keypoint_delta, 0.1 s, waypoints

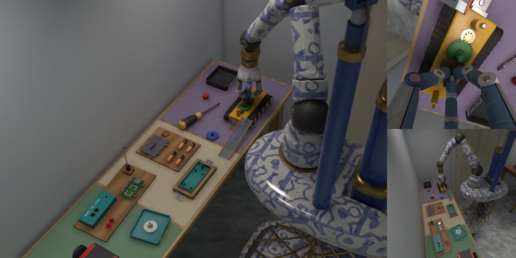R 136 1263 1440, 0 100 -1, -80 0 60, 5, tips 0 -10 146, 10 5 146, -9 5 146. Base. Camera 2102, -4 70 71, 100 6 0

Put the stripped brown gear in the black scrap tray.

R500460500496500503504500497t500508496i489493494m511495494 B500499500
